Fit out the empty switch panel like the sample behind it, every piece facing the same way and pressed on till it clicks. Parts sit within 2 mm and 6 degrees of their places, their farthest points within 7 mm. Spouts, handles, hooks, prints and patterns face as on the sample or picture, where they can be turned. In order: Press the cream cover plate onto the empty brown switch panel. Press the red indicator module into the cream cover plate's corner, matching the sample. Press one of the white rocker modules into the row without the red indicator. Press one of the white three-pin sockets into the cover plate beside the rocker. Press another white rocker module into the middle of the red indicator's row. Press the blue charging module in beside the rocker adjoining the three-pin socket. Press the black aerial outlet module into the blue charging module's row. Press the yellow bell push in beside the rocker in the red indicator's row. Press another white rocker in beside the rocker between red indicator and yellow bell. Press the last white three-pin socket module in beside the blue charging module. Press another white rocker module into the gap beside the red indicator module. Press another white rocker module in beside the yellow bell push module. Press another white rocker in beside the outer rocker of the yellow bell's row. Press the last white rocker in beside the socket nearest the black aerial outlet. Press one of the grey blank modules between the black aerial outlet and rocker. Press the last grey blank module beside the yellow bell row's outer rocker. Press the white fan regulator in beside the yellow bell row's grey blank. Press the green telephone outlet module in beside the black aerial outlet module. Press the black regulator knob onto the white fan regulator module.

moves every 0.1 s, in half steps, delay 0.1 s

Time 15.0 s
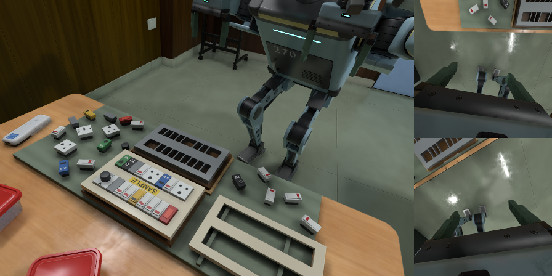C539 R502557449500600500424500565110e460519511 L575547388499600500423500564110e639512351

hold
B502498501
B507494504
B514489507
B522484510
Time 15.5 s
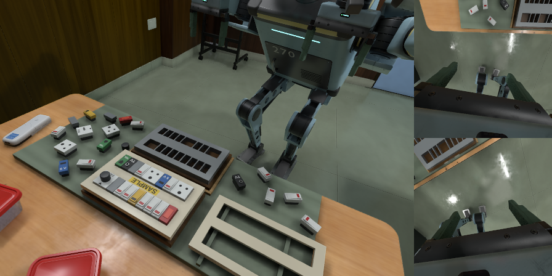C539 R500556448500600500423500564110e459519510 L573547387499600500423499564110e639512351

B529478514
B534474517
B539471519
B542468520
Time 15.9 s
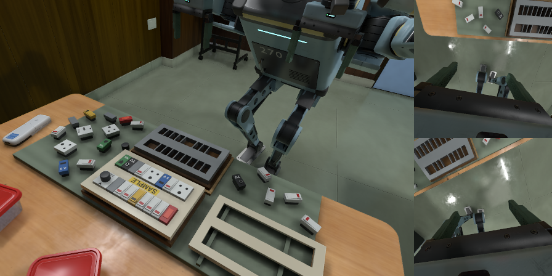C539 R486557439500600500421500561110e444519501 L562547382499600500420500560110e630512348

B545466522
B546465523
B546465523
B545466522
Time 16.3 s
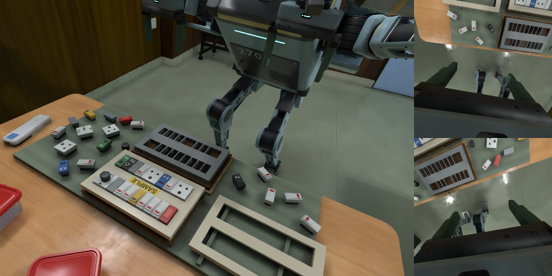C539 R466557425500600500417500555110e421519484 L546547373499600500416500555110e616512344

B543468520
B540470519
B535474517
B529478515
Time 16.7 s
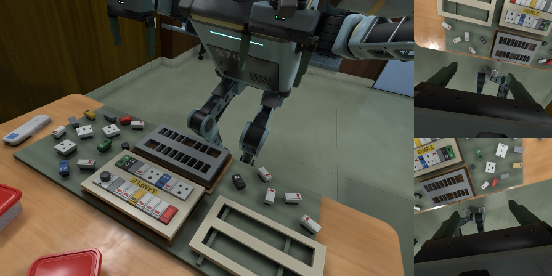C539 R448557411500600501414500550110e399519466 L531547363499600500413500549110e603512339

B523482512
B516487508
B510493504
hold
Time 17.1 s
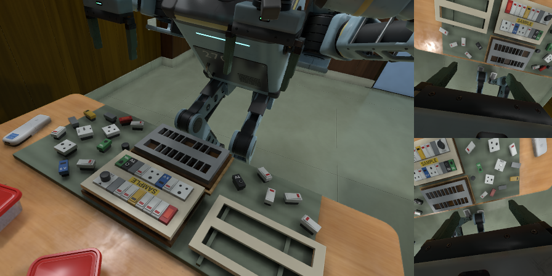C539 R440557403501600501412500547110e387519456 L524547358499600500412500547110e596512336

hold
hold
hold
hold
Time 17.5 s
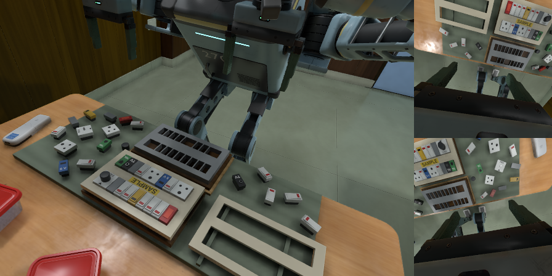C539 R440557403500600500412500547110e386519455 L524547358499600500411500547110e595512336

R500502500500498500460 L500502498500500500460
R500508502500496500460 L500502498500502500460
R497522506500490500460 L501508494500508500460
R496538509500482500460 L503516486500512500460
R493560515500472500474 L507528477500520500461
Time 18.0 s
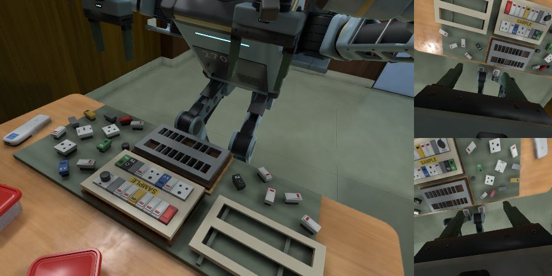C539 R439559403500600501410500544080e386520455 L524548358499600500413500549080e595512335

R490582518500462500500 L508538467500530500500
R489602524500450500500e490550533 L510550457500542500500
R486616528500444500500e490552541 L513562445500550500500
R486622530498442500500e493556546 L515576436500560500500
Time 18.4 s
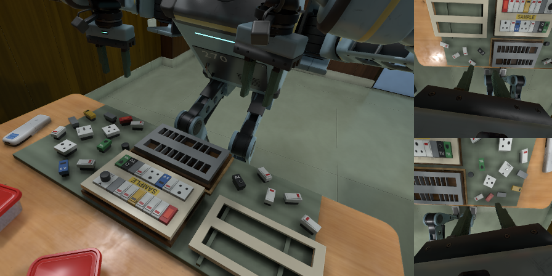C539 R438576407500600501401500517054e384529461 L526556350499600500426500567041e599520334

R488620528498442500500e496554540 L516584428500566500500
R489608526500446502500e498542532 L517590424500572500500
R490590522500454502500 L520592420500574500500
R493566517500466500500 L517590422500574500500
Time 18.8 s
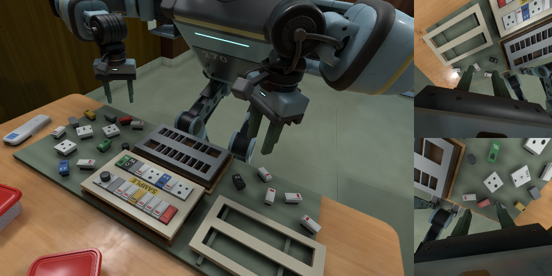C539 R435602414500600500403500475054e383540469 L529573335500600501465499594041e605532335

R496546511500478500500 L517586424500570500500e511532504
R497526506500488500500 L515578432500564502500e507524503
R498512502500494500500 L513568441498556502500e504524503
L510556451498546502500e496518499
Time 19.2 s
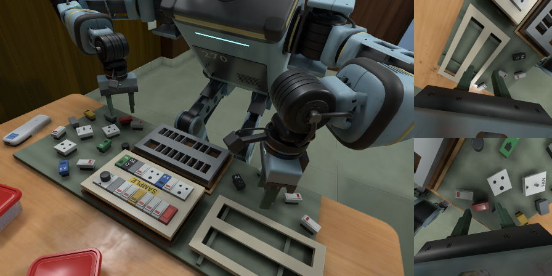C539 R434613417500600500410500457054e383544472 L533592319500600501516499599041e608539336

R500500500 L508542461500536500500
L505530473500526500500
L503520484498516502500
L502510492498508500500
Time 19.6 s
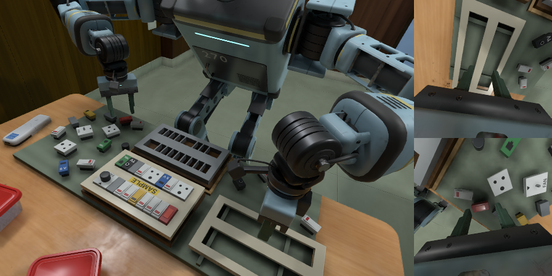C539 R434613417500600500410500456054e383545472 L535602310500600501543499590041e607543335

L501504496500504500500
L498500498
hold
hold
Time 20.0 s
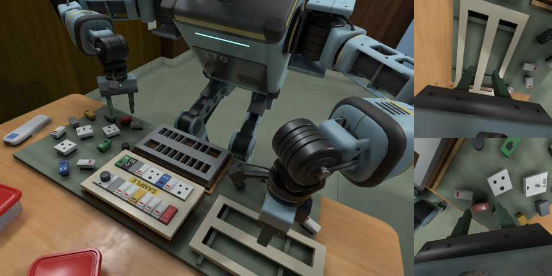C539 R434613417500600500410500456054e383545472 L535604309500600501547499588041e607543335

hold
hold
L500514502
L500528502498500500500
L500542502
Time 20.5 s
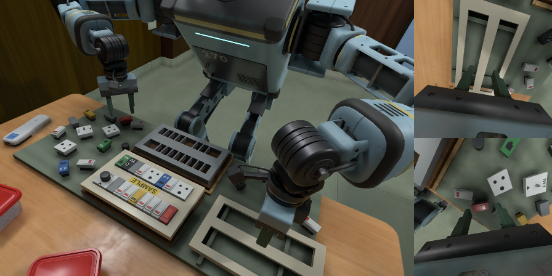C539 R434613417500600500410500456054e383545472 L535604309500600500547500588041e607544335

L500548502
L500548500
L500542500
L500530500
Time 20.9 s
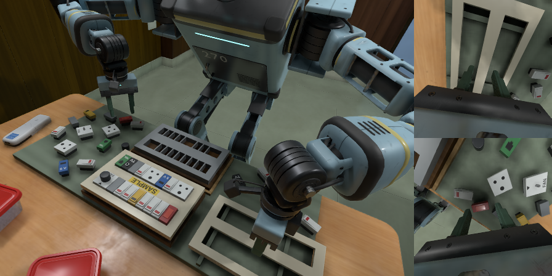C539 R434613417500600500410500456054e383545472 L535615309500600500547500588041e606548336

L500518500
L500508500
hold
L500500500
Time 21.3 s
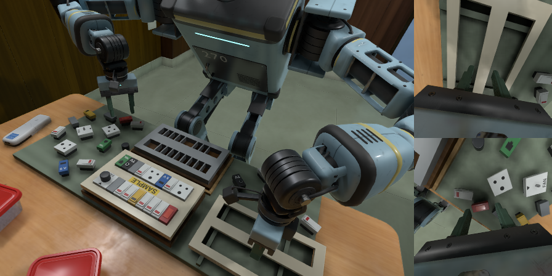C539 R434613417500600500410500456054e383545472 L535619309500600500547500588041e606550336

L500500500500500500472
hold
hold
hold
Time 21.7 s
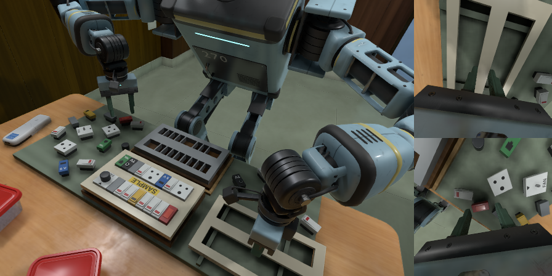C539 R434613417500600500410500456054e383545472 L535619309500600500547500588025e606550336

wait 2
L500498500
L500492502
L495480507
L489464516
L480450531e497476495
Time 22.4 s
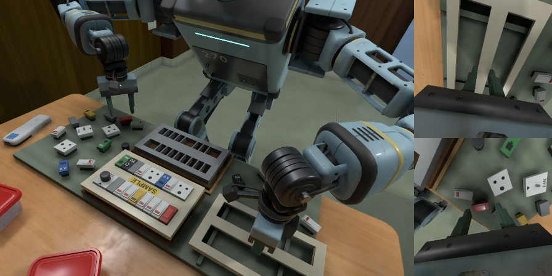C539 R434613417500600500410500456054e383545472 L534617310500600500547500588024e606549336

L471444543
L460450557500500500500
L454466568
L449482576
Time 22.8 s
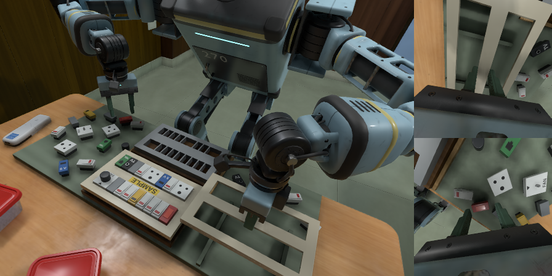C539 R434613417500600500410500456054e383545472 L530607317500600499547501588024e603545334

L445492581e452500487
L445500583e445502487
L443500585e441506489
L445500585e432510491
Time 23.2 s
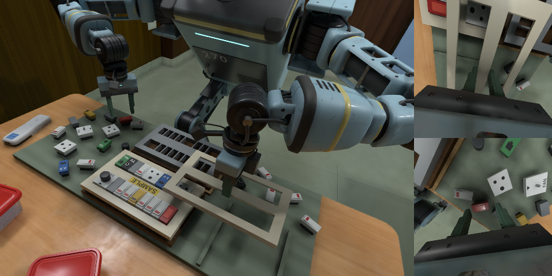C539 R434613417500600500410500456054e383545472 L517604336500600499547501589024e593545332

L445500583e428510494
L443500583e421508497
L443500583e416508502
L445500581e417510506
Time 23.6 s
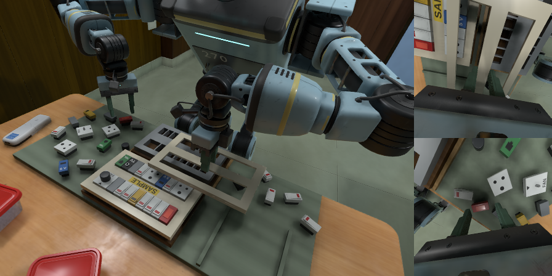C539 R434613417500600500410500456054e383545472 L505604355500600499546500589024e577547330

L448500579e417510510
L451506572e424512514
L458512561e433514518
L468518549e450516517
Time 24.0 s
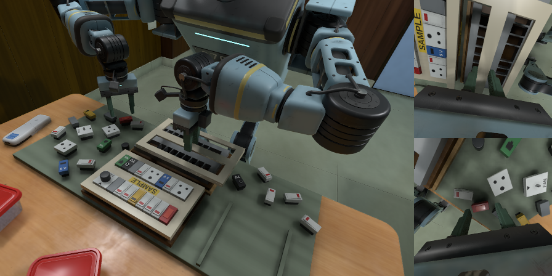C539 R434613417500600500410500456054e383545472 L493605372500600499547500589024e559550333

L477524534e465516514
L486520522
L492512511
L497506504
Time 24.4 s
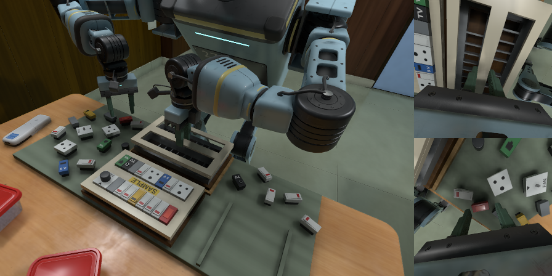C539 R434613417500600500410500456054e383545472 L488609379501600499547500588024e550553336

hold
hold
hold
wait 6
L502506500
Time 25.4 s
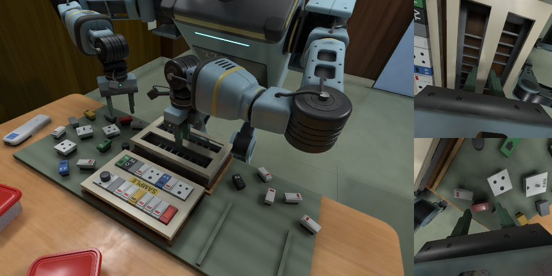C539 R434613417500600500410500456054e383545472 L487610380500600500547500588024e550553336

L504512501
L502514500
L500512500
L500512500
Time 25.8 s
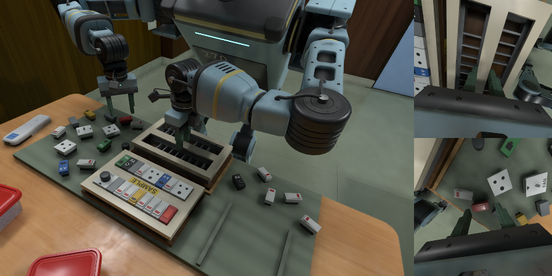C539 R434613417500600500410500456054e383545472 L488612380500600500547500588024e550554336

L500510500
L500510500
L500512500
L500514500
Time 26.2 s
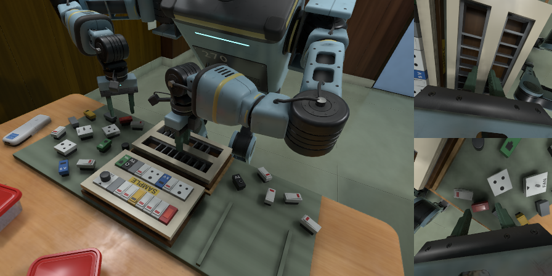C539 R434613417500600500410500456054e383545472 L488615380500600500547500588024e551556337

L500520500
L502528500
L502534500
L502536500
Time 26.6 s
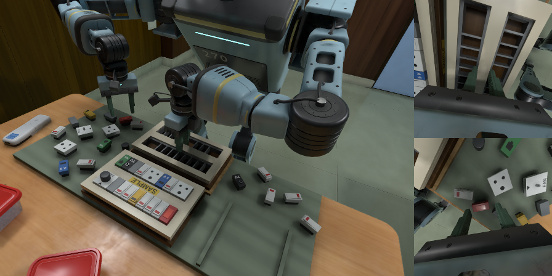C539 R434613417500600500410500456054e383545472 L488615380500600500547500588024e551556337

hold
hold
R501512504 L502518500
R504522509498502500500 L502504500
R506524509 L500502500
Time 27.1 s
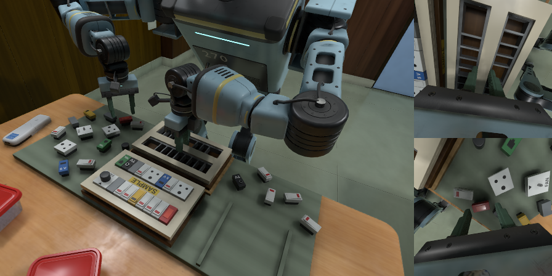C539 R434615418500600500410500456054e383545472 L488615380500600500547500588024e551557337

R505522507
R501520504
R500516502
hold
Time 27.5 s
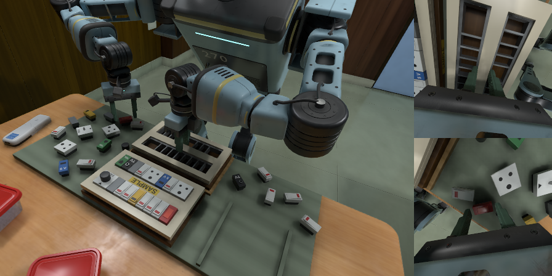C539 R435619419500600500410500457054e383547473 L488615380500600500547500588024e551557337

R500502500500500500477 L500502500500498500510
hold
hold
hold
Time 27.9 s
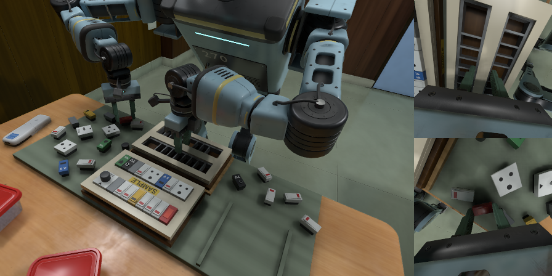C539 R435620419500600499410500457042e383548473 L488615380500600500546500589034e551557337

L500498500
L502494500
L504488499
R500496500 L515476495500496500500
R500488500 L531466490500488500519
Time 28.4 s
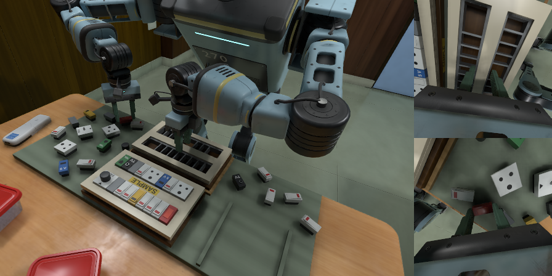C539 R435620419500600499410500457042e383548473 L488613380500600500546500589034e551556336

R502472498 L558468483500478500500e555478480
R505456495 L582478475500468500500
R521446484502498500500 L604488469500454500500
R545446466502494500500 L616496468500444500500
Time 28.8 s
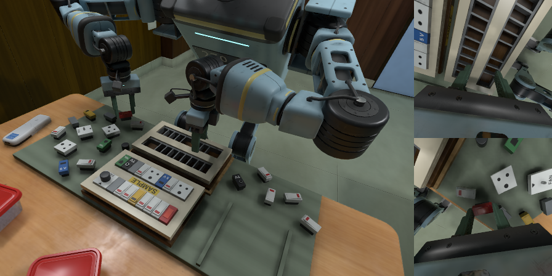C539 R436613418500600499410500457042e383546473 L503607376500600500527501596053e563552332

R572460445500490500500e513490382 L623504465500440500500
R589474432500484500500e528494355 L621512464500438500500
R598486423500476500500e546502348 L619522466500442498500
R603496420500470500500e561506353 L606528468500452498500
